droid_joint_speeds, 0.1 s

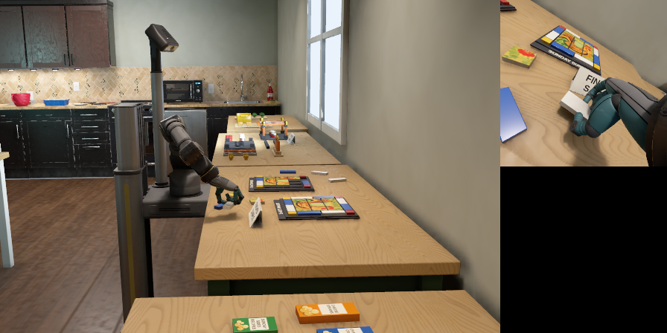R joints 98 50 31 60 16 66 -61, 253 -494 34, 8 23 -97, 95 -32 0, 12, tips 14 22 91, 15 56 92, 5 36 57. Torso joints 453. Base. Camera 259 -2117 476, 4 98 -19, 100 -4 -1

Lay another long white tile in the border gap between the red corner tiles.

[-0.03, -0.44, 0.05, 0.34, 0.02, -0.03, 0.11, 1.00, 0.000, 0.000, 0.000, 0.000, 0.000, 0.000, 0.000, 0.000, 0.000, 0.000, 0.000, 0.000, 0.00]
